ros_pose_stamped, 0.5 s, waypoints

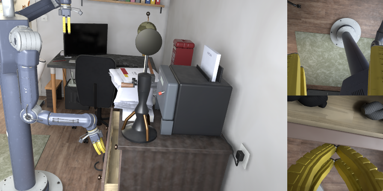R 363 -496 140, 26 -30 -92, -54 -83 12, 0. L 365 6 819, 0 0 -100, -39 -92 0, 110. Camera -368 -1643 1133, 62 68 -39, 76 -64 9
right_pose: {position: {x: 0.3626, y: -0.4956, z: 0.1404}, orientation: {x: 0.941, y: -0.268, z: 0.170, w: 0.113}}
right_gripper: {position: 0.0000}
left_pose: {position: {x: 0.3648, y: 0.0058, z: 0.8185}, orientation: {x: 0.980, y: -0.201, z: 0.000, w: 0.001}}
left_gripper: {position: 0.1101}

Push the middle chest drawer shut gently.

right_pose: {position: {x: 0.4183, y: -0.5370, z: 0.1401}, orientation: {x: 0.937, y: -0.257, z: 0.201, w: 0.123}}
left_pose: {position: {x: 0.3654, y: 0.0056, z: 0.8184}, orientation: {x: 0.980, y: -0.201, z: 0.000, w: 0.001}}
